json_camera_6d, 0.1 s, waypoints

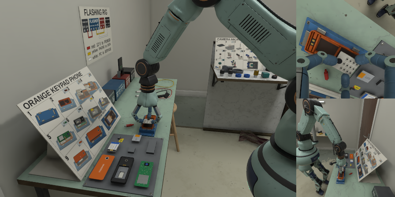R -1 103 874, 1 91 41, -17 40 -90, 40, tips 0 -26 132, 25 14 133, -25 14 133. Base. Camera 496, -1 -91 -41
{"arm": {"position": [-0.001, 0.103, 0.874], "rotation": [0.985, 0.066, -0.162, -0.175, 0.403, -0.898], "gripper": 0.040, "thumb": [0.000, -0.026, 0.132], "index": [0.025, 0.014, 0.133], "middle": [-0.025, 0.014, 0.133]}, "base": [0.000, 0.000, 0.000]}

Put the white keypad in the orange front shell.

{"arm": {"position": [-0.001, 0.111, 0.877], "rotation": [0.983, 0.070, -0.172, -0.186, 0.409, -0.894], "gripper": 0.026, "thumb": [0.000, -0.026, 0.132], "index": [0.022, 0.013, 0.132], "middle": [-0.022, 0.013, 0.132]}, "base": [0.000, 0.001, -0.001]}
